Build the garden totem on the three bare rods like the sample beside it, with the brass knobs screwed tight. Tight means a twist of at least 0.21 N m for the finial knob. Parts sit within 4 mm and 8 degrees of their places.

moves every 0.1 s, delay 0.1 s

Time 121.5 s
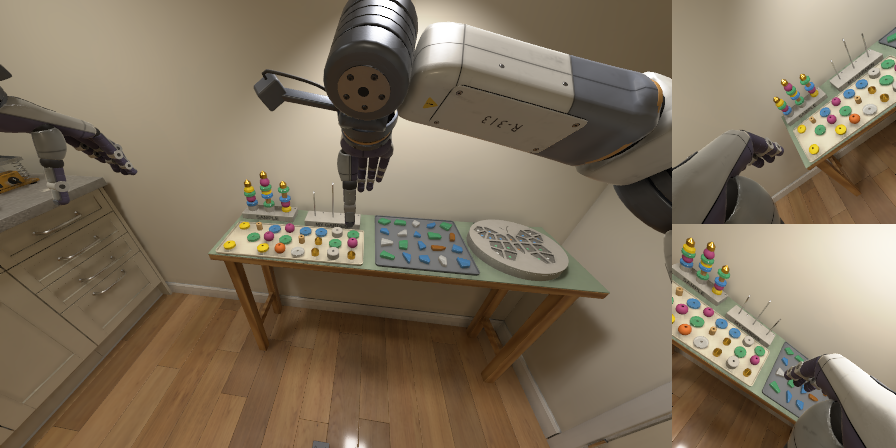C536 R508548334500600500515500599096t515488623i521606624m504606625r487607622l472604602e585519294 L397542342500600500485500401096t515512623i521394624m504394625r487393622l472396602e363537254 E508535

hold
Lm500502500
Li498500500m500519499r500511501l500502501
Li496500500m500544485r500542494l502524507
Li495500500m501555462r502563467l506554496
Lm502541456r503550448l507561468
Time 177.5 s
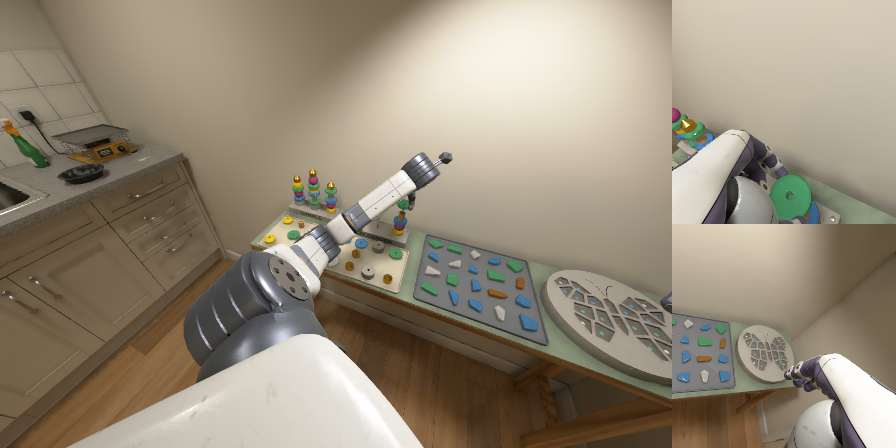C540 R592546283500600500589500545096t515488623i521606624m504606625r487607622l472604602e604517198 L560609408530594514543500410027t515483624i515427625m507456567r490458559l478459554e489604350 E563540

L500511500m500500497r500499498
L500510500m500499498l500499498
L500509500t500493500i500507499m500500499l501500499
L499507500t500495500i500505499m500500501r500501501l501501501
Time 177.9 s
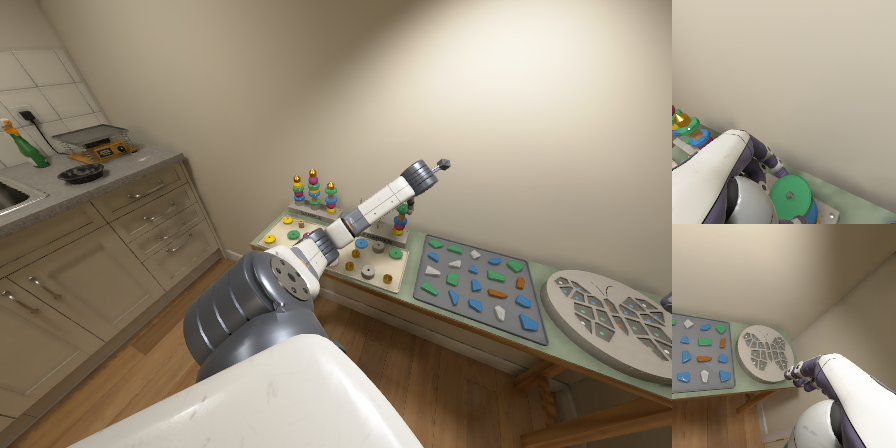C540 R592546283500600500589500545096t515488623i521606624m504606625r487607622l472604602e604517197 L560614408530594514543500410027t516483624i515427626m507455564r490457557l478458552e488606349 E563540

Lm500501503r500501502l501501502
L500501500r500501502l500501502
Lm500500503r500501502l500500502
hold
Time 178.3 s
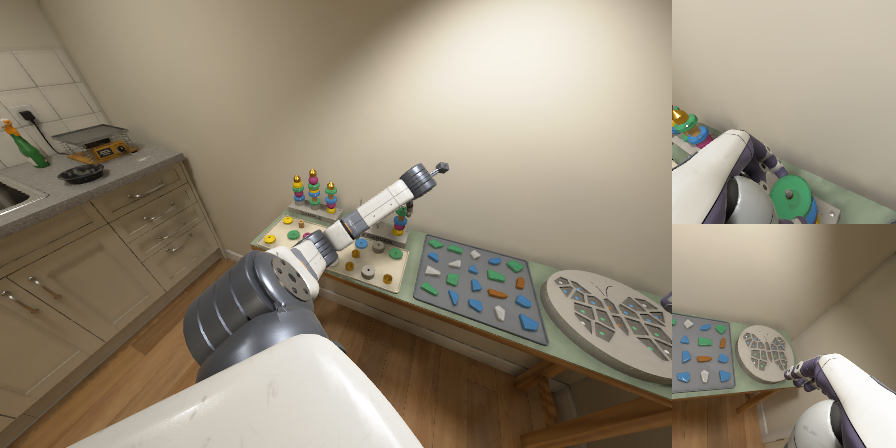C540 R592546283500600500589500545096t515488623i521606624m504606625r487607622l472604602e604517197 L560616408530594514543500410027t515484625i514427626m507456566r490458559l479459553e487607348 E563540

Lt500496499i501504499m500500501l500500501
Lt500499500i500501500m500500499r500500499l500500499
Lt500501500i500499500
Lt500503500i500497500
Lt500505500i500495500
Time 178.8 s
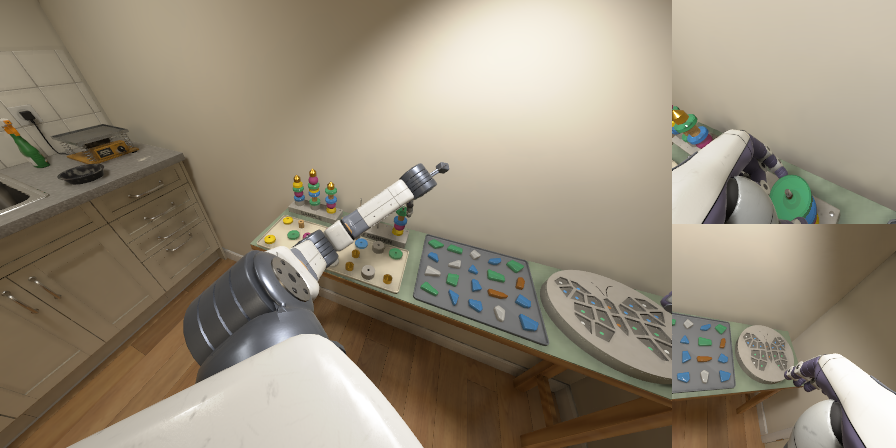C540 R592546283500600500589500545096t515488623i521606624m504606625r487607622l472604602e604517198 L560616408530594514543500410029t515485625i514426626m507456567r490459559l478459553e488607348 E563540

Lt500507500i500491500m500501503r500500502l500500502
Lt500503500i500494500m500501505r500501504
Lt500500499m500500506r500501504
L499500499t500498500r500500504l500500502
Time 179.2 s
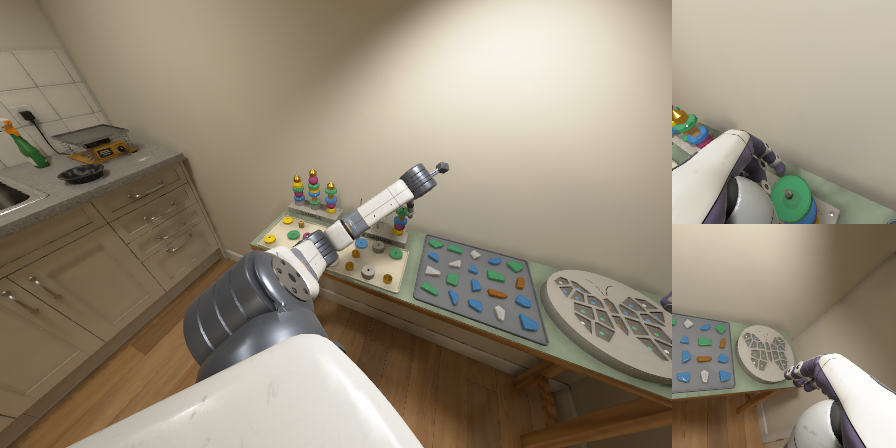C540 R592546283500600500589500545096t515488623i521606624m504606625r487607622l472604602e604517198 L560616408530594514543500410038t515490625i514418626m507457570r490460562l478459555e488607348 E563540

L496500496m500500503r500500502
L491501491500499500500r500500502l500500502
L482507483500498500500r500500502l501501503
L474515477500497500500e472512492
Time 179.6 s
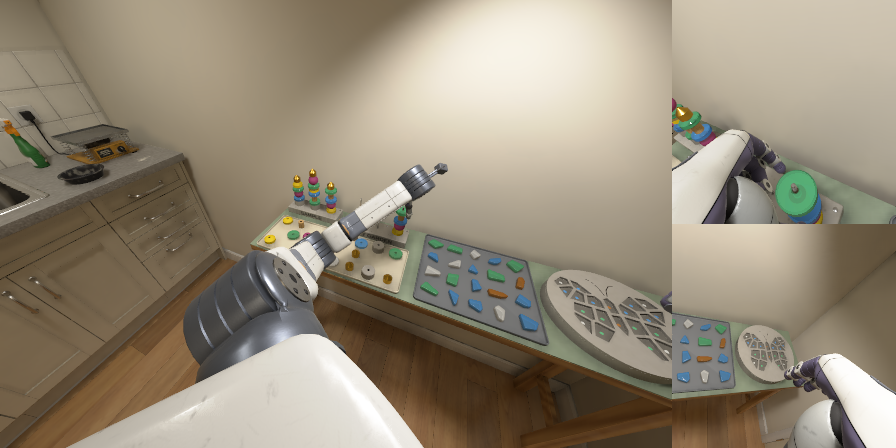C540 R592546283500600500589500545096t515488623i521606624m504606625r487607622l472604602e603517198 L558616405530594515544500410036t515489625i514418626m507457574r491460565l478460557e486607348 E563540

L471525476499494500500l501501502e470515488
L472534479499492501500e473517484
L475537482500491501500e477517482
L478535484500491500500e479515482
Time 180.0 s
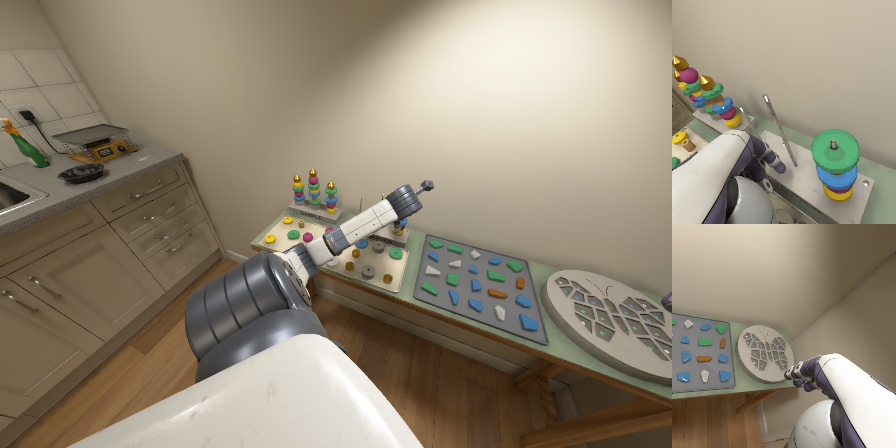C540 R592546283500600500589500545096t515488623i521606624m504606625r487607622l472604602e604517198 L547626397528594517551500414036t515489625i514418626m507457574r491460566l479461560e475613343 E563540

L483526488500493500500
L489517492500496500500
L495508496
hold
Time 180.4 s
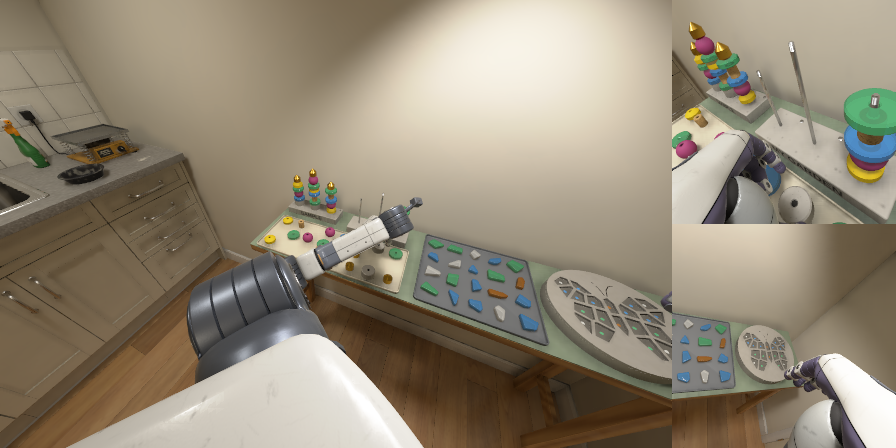C540 R592546283500600500589500545096t515488623i521606624m504606625r487607622l472604602e604517198 L540636392527594519558500419036t515489625i514418626m507457574r491460566l479461560e468618337 E563540

hold
L500505501499500501500
L500511501
L500519501
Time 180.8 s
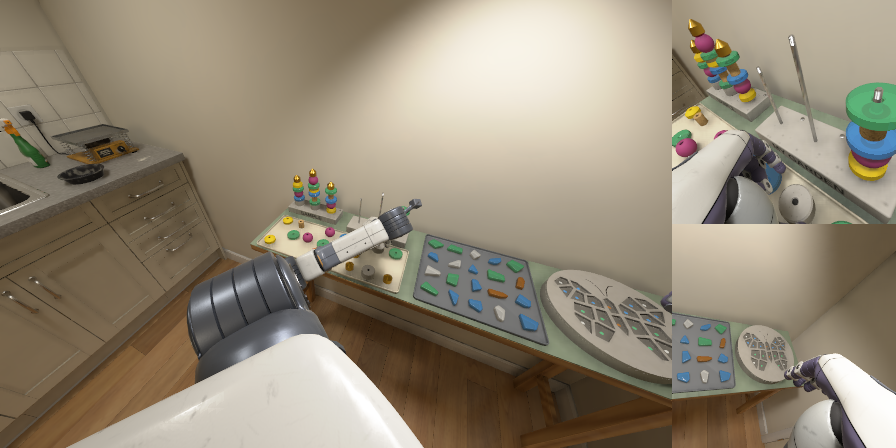C540 R592546283500600500589500545096t515488623i521606624m504606625r487607622l472604602e604517198 L540638393526595519558500419036t515489625i514418626m507457574r491460566l479461560e467618337 E563540

L500523501
L500521500
L500515499
hold
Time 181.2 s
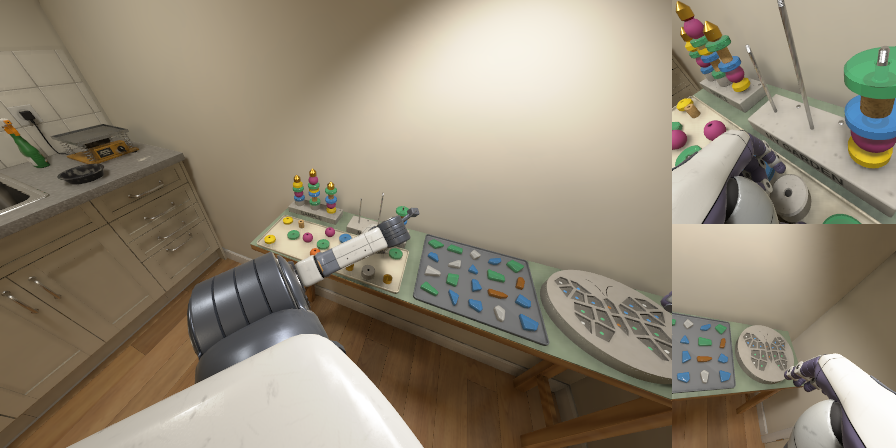C540 R592546283500600500589500545096t515488623i521606624m504606625r487607622l472604602e604517198 L540646393526595518558500419036t515489625i514418626m507457574r491460566l479461560e467620334 E563540

L500502500
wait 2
Lt500496500i501505500
hold
Lt500496500i501505500
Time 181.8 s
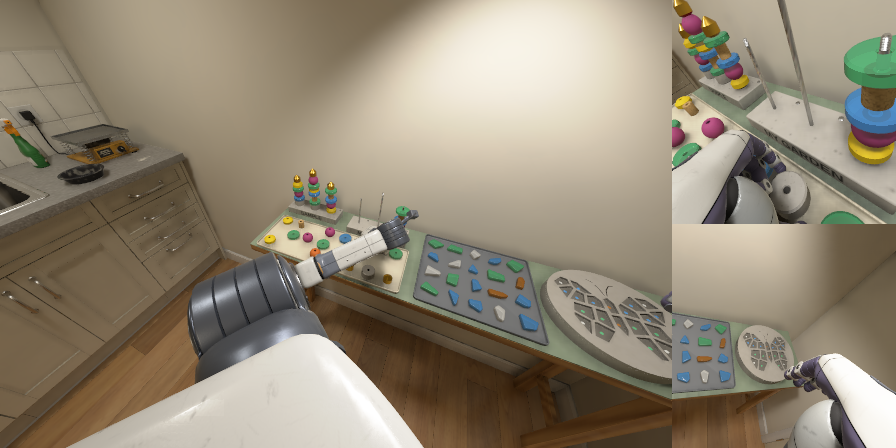C540 R592546283500600500589500545096t515488623i521606624m504606625r487607622l472604602e604517198 L540647393526595519558500419033t515487625i515420626m507457574r491460566l479461560e467621334 E563540

Lt500496500i500505500
Lt500496500i500505500
Lt500496500i500505500
Lt500496500i500502500
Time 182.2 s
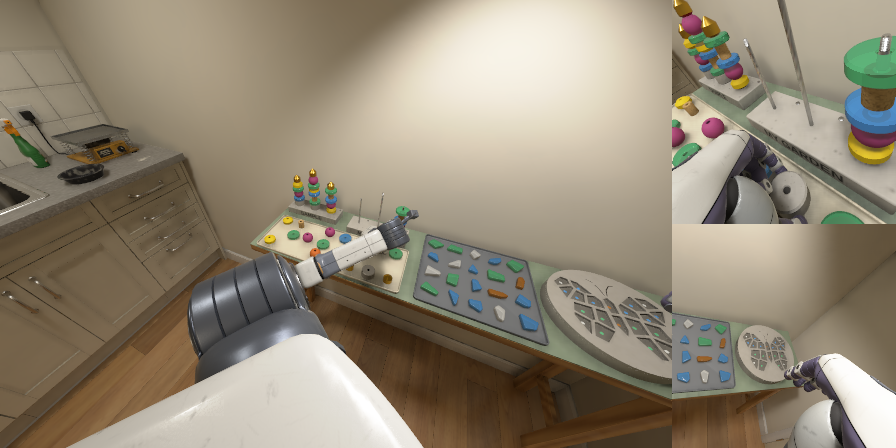C540 R592546283500600500589500545096t515488623i521606624m504606625r487607622l472604602e604517198 L540647393526595519558500419026t515482625i515426626m507457574r491460566l479461560e467621334 E563540

Lt500499500i499500500
Lt500495499i500506499m500500499r500500499l500500499
Lt500491498i501511498m500500497r500500497l500500498
Lt501487497i502514497l500500497
Lm500500497r500500497
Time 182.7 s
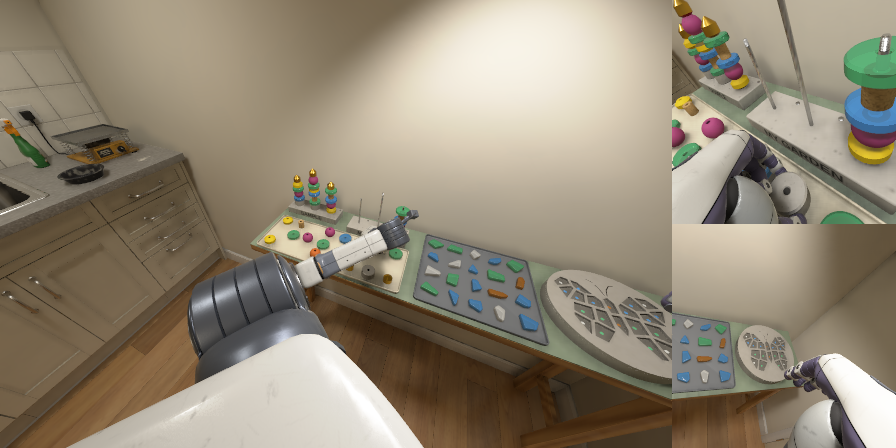C540 R592546283500600500589500545096t515488623i521606624m504606625r487607622l472604602e604517198 L540647393526595519558500419023t515481624i515428625m507457572r491460564l479461558e467621334 E563540

L500496500t501486497i502514497m500500497r499500497l501500497
L500489500m500500497
L500476502t500487498m500500497r500500497l501499498
L500463505500501500500i501514497m500500497r500499497l500500498e503487515
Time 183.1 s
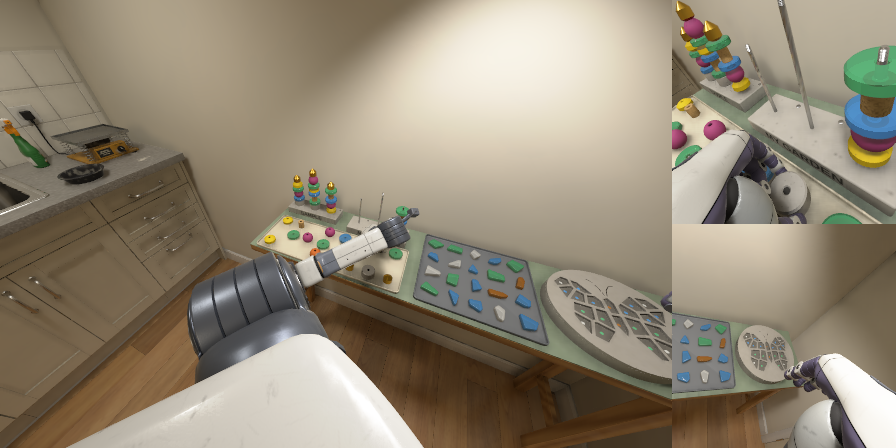C540 R592546283500600500589500545096t515488623i521606624m504606625r487607622l472604602e604517197 L540644393526595519558500419023t515480624i516428625m507457569r490460561l479461555e467620334 E563540

L500452508500503500500
L501446510500504500500m500500497r500499497l500500498
L501445510500505500500
L501445511500505500500e509478522
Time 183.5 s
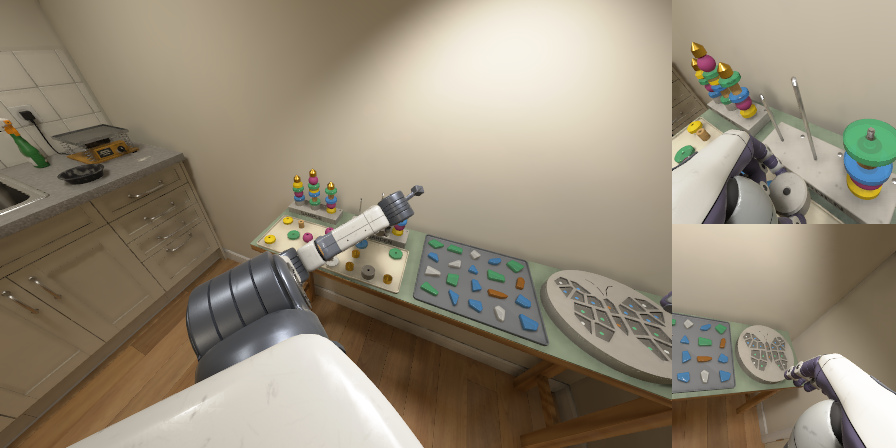C540 R592546283500600500589500545096t515488623i521606624m504606625r487607622l472604602e604517198 L541625396527595518555500416023t515480624i515429625m507457565r490459558l479460553e469615341 E563540

L501446513500505500500t502486497m500499498r499499499l500499499e510475523
L502447518500505500500e512473522
L502456526500506500500e512474519
L503468537500506500500m500499500r500499499l500499499e510476516
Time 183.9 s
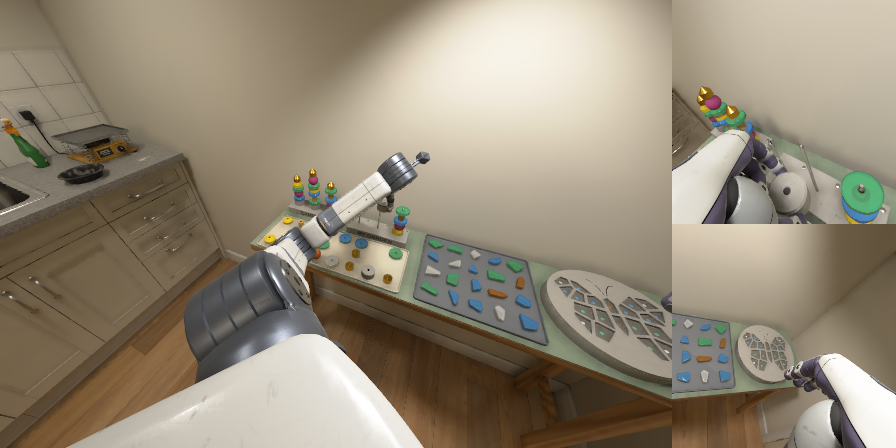C540 R592546283500600500589500545096t515488623i521606624m504606625r487607622l472604602e604517198 L541604402528595516549500413023t516480624i515428625m507456563r490458557l478459552e473605349 E563540

L503482539500504500500e508482512
L503493531500503500500e506488508
L502499519
hold
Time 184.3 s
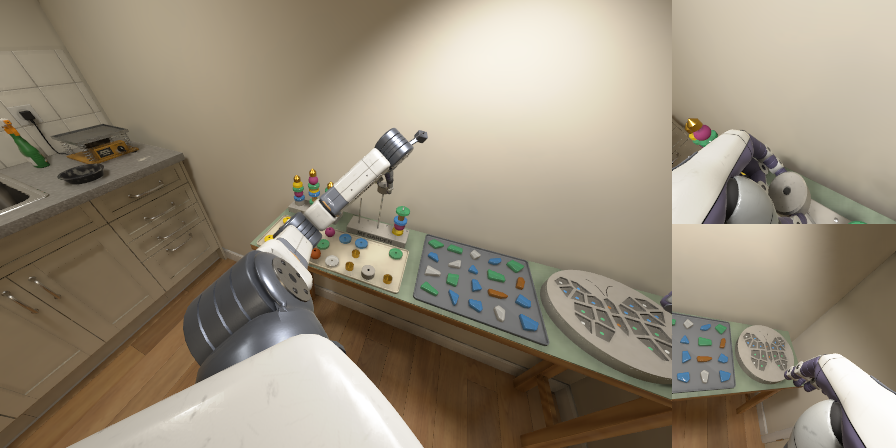C540 R592546283500600500589500545096t515488623i521606624m504606625r487607622l472604602e604517197 L542597415529595513544499410024t516480624i515428625m507455563r490457556l478458551e477597354 E563540

hold
Lt500487498
hold
hold
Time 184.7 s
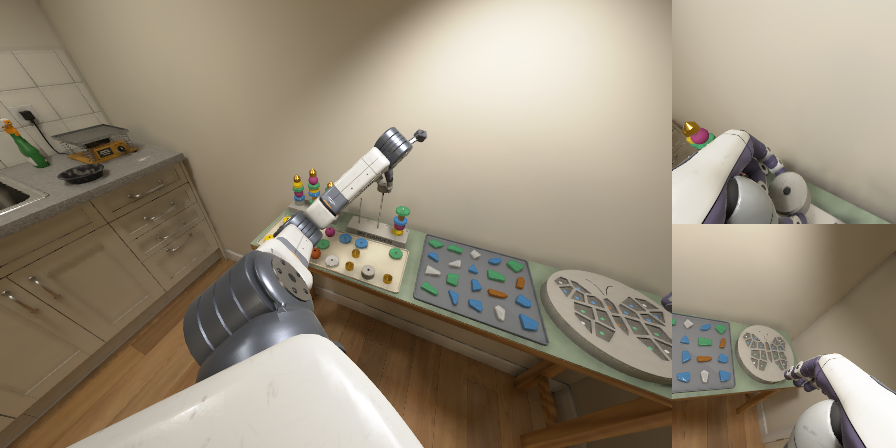C540 R592546283500600500589500545096t515488623i521606624m504606625r487607622l472604602e604517198 L543597416529595514544500410024t516480624i515429625m507455563r490457556l478458551e477597355 E563540

L500502499
L500505499
L500509499
L500512499
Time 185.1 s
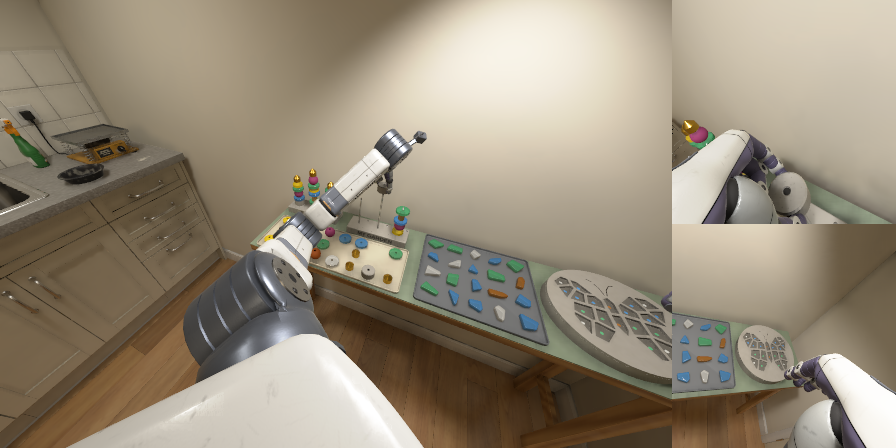C540 R592546283500600500589500545096t515488623i521606624m504606625r487607622l472604602e604517198 L543598416529595514544500410024t515481624i515429625m507455563r490457556l478458551e477597355 E563540

L500515500
L500517500
L500526500
L500534500
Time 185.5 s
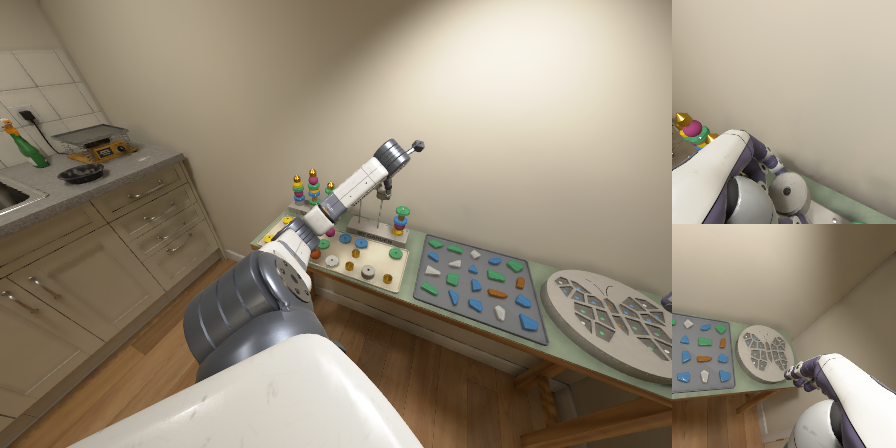C540 R592546283500600500589500545096t515488623i521606624m504606625r487607622l472604602e603517198 L543605416529595514544500410024t515481624i515429625m507455563r490457556l478458551e476600353 E563540

L500540500
L500541500e490514489
L500542499e491513489
L500541499e493513489
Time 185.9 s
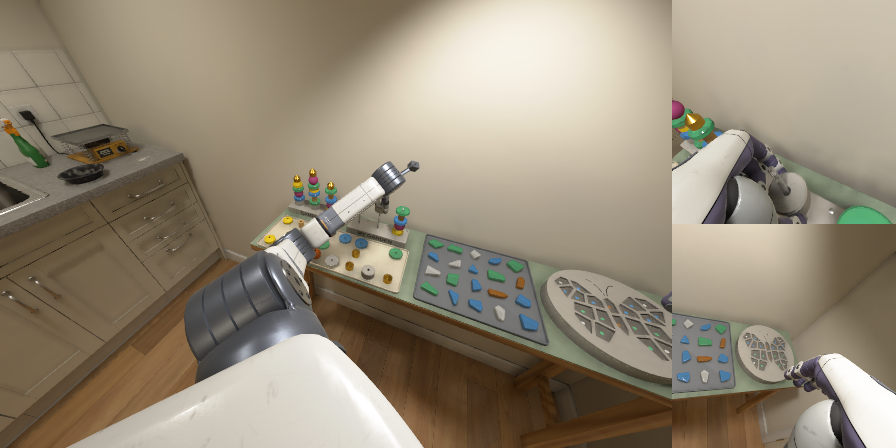C540 R592546283500600500589500545096t515488623i521606624m504606625r487607622l472604602e603517197 L543621416529595514544500410024t515481624i515429625m507455563r490457556l478458551e473606349 E563540

L500540500e495513489
L500538500e496512489
L500529500
L500519500
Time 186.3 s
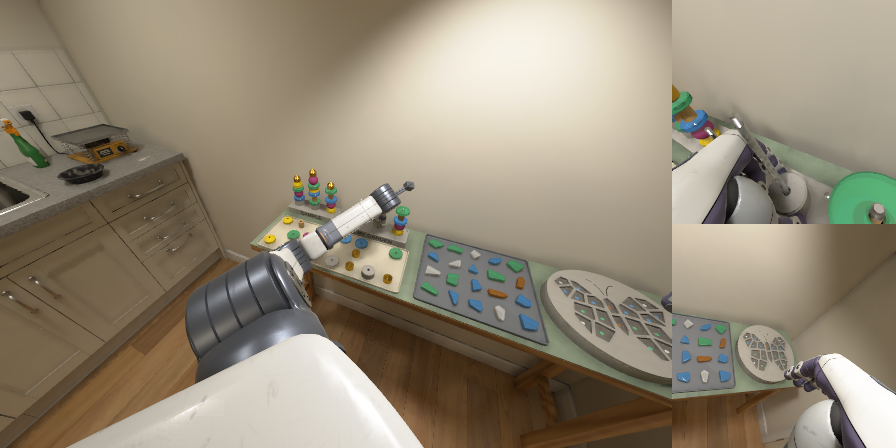C540 R592546283500600500589500545096t515488623i521606624m504606625r487607622l472604602e603517197 L543637416529595514544500410024t515481624i515429625m507455563r490457556l478458551e471611345 E563540

L500508500
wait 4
L500500500t500493499i501507499
Lt500501500i500501500
Lt500502500i500498500
Lt500504500i500496500
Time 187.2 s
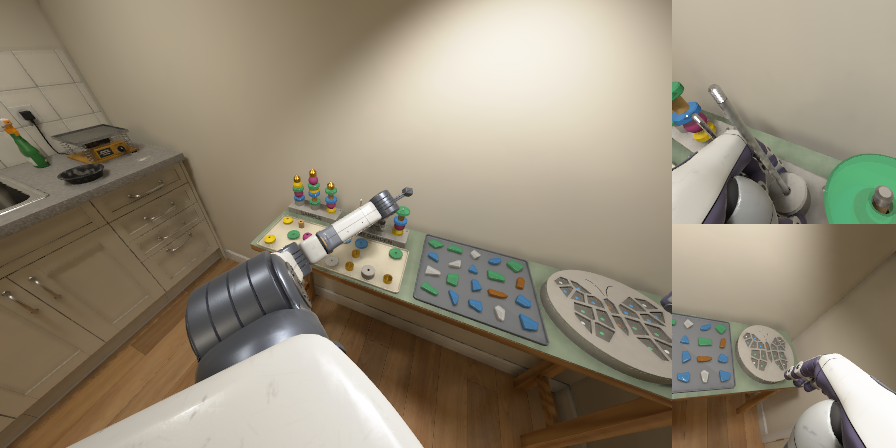C540 R592546283500600500589500545096t515488623i521606624m504606625r487607622l472604602e604517198 L543640416529595514544500410026t515482624i515428625m507455563r490457556l478458551e470613343 E563540

Lt500509500i500489500m500501503r500501502l500501501
Li500490500m500501506r500503503l501503503
Lt500505500m500502507r500502506l501502505
Lt500501500m500501507r500501504
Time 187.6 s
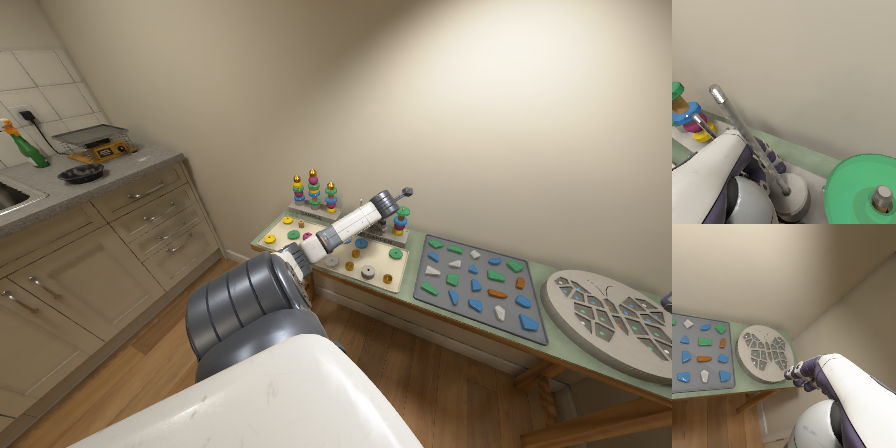C540 R592546283500600500589500545096t515488623i521606624m504606625r487607622l472604602e604517198 L543640416529595514544500410038t515490624i515417625m507456567r490460558l478461553e470613343 E563540

Lr500500503l500500502
Lm500499503r500500502l500499503
L496500498r500500502
L490499495r500500502l501500502
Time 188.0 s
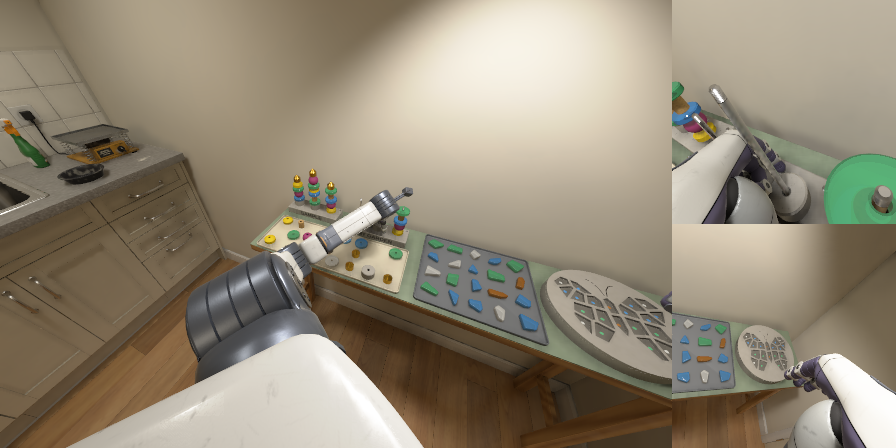C540 R592546283500600500589500545096t515488623i521606624m504606625r487607622l472604602e604517198 L543640416529595514544500410039t515491624i515416625m507456573r490460563l478460557e470613343 E563540

L479498489r500500502l500500501
L466498483r500500502l500500501
L455498481r500500502l500500501
L448497484e448495483
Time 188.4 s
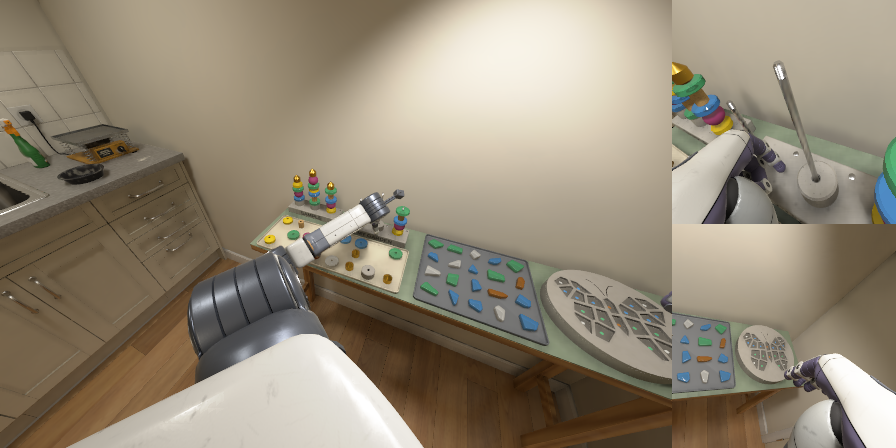C540 R592546283500600500589500545096t515488623i521606624m504606625r487607622l472604602e603517197 L533640411529595514544500410039t515491625i515416625m507456574r490460565l478460559e462613341 E563540

L445497491m500500501
L444497497l501501500
L444498502
L444499503500500500500
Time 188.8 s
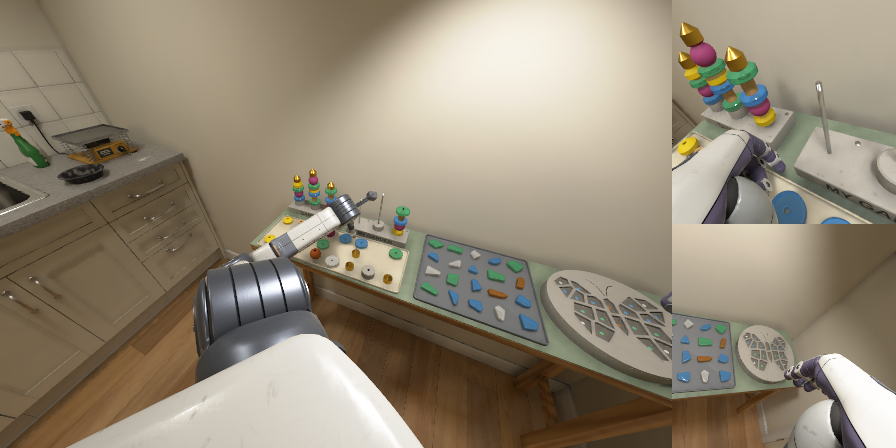C540 R592546283500600500589500545096t515488623i521606624m504606625r487607622l472604602e604517198 L511638408529595514543500410039t515491625i515416625m507456574r490460566l479461559e443611333 E563540

L444499504e467495474
L444498503e470494474
L444498504500500500500e473495474
L444499503e477496474
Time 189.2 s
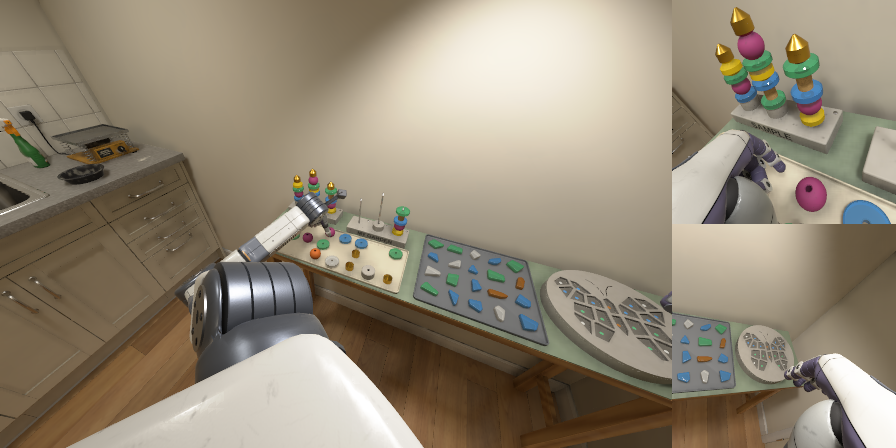C540 R592546283500600500589500545096t515488623i521606624m504606625r487607622l472604602e604517197 L488638410529595514543500410039t515490625i515416625m507456575r490460566l479461559e429610323 E563540

L445499504e479495476
L446498503e481493478
L454499503e485494482
L467499502e490496488
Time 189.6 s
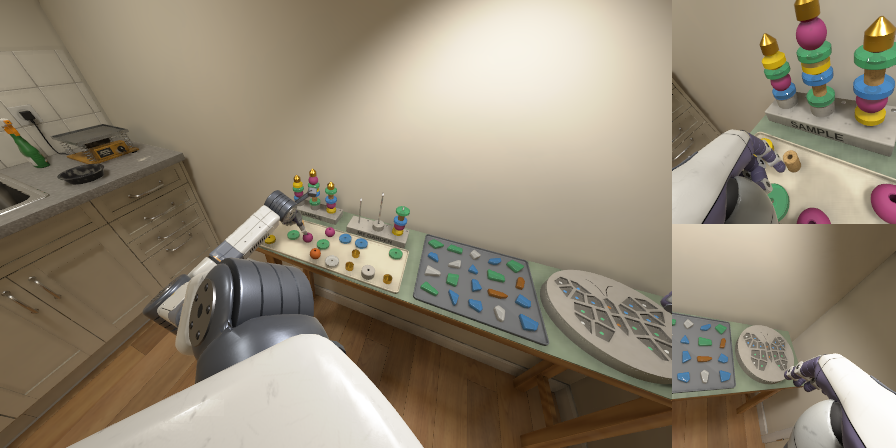C540 R592546283500600500589500545096t515488623i521606624m504606625r487607622l472604602e604517198 L466637411529595514543499410039t515490624i515416625m507456575r490460566l479461559e420607313 E563540

L481500501e495498493
Le498499497
hold
hold
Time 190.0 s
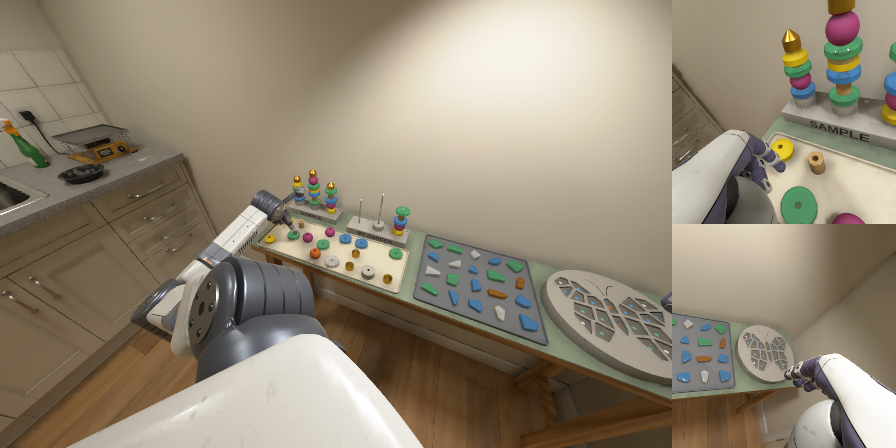C540 R592546283500600500589500545096t515488623i521606624m504606625r487607622l472604602e604517198 L460637412529595514543500410039t515490624i515416625m507456575r490460566l479461559e417606310 E563540

hold
L500505501
L500511501
L500520501
L500524500
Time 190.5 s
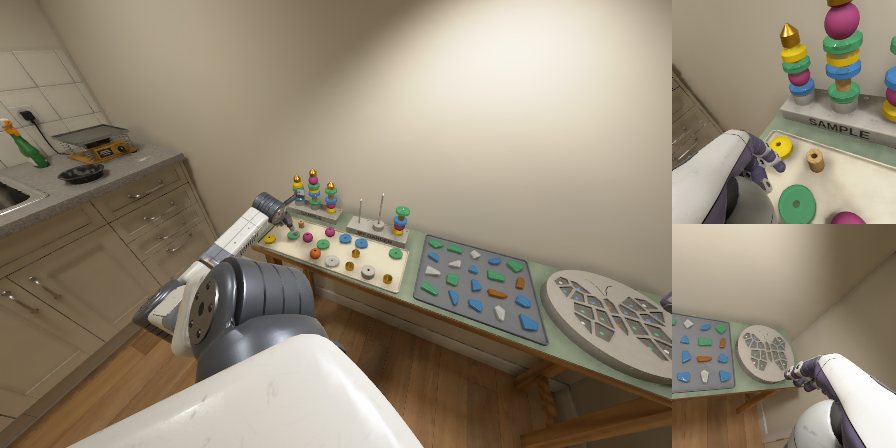C540 R592546283500600500589500545096t515488623i521606624m504606625r487607622l472604602e604517198 L460640412529595514543500410039t515490624i515416625m507456575r490460566l479461559e418607310 E563540

L500522500
L500515500
L500508500
hold
